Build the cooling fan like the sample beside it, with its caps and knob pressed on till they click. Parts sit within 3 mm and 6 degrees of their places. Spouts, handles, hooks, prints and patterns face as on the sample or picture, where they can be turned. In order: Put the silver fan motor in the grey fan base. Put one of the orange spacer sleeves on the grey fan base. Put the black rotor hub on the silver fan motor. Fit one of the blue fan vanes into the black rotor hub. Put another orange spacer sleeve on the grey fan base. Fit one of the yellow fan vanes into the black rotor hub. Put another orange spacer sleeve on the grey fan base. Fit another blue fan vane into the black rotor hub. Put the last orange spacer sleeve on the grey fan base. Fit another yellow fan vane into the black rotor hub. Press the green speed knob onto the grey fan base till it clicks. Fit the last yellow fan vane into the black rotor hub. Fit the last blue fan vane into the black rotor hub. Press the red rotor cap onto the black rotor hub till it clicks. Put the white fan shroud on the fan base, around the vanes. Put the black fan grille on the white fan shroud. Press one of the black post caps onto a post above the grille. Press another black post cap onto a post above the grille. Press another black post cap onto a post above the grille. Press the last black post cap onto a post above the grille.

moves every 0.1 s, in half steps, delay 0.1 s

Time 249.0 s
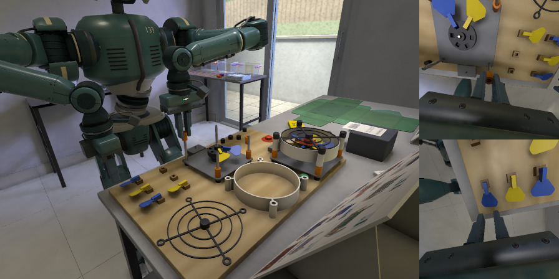C525 R435586379503600505567502426020e367502358 L479573411501600501421501439014e536505458

L500512500
L500526500
L500542500
L500552500
L500556500
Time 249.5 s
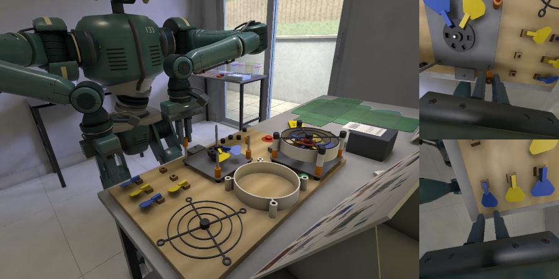C525 R435586379503600505567502426020e367502358 L479579411501600501421501439014e536508457

L500550500
L500540500
L500526500499500498510
L500512500
hold
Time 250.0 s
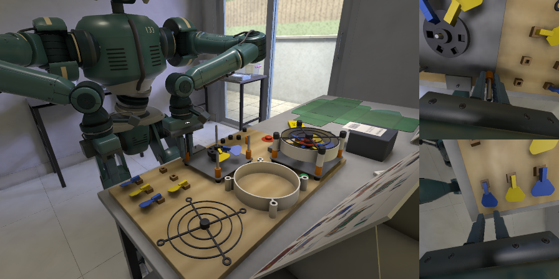C525 R435586379503600505567502426020e367502358 L479590411501600501421501439019e535515456

hold
L500496500
L500482500
L500462500
L500434500
